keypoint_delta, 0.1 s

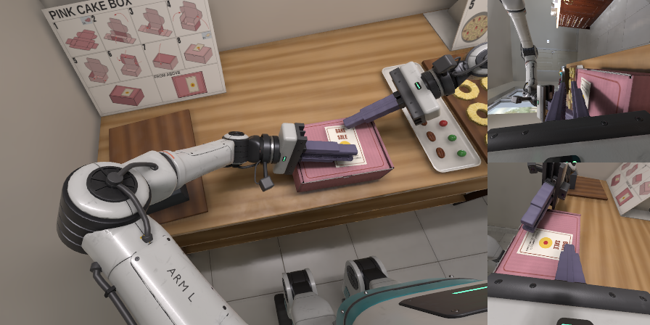R 229 531 334, -80 59 -12, -15 -1 99, 0. L 202 508 239, 99 15 -1, -15 97 -21, 12. Base. Camera 627, -7 91 40, 100 8 0

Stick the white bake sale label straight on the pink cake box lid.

R499505499503504499503504499 L500488531490530505498531498 B500500500
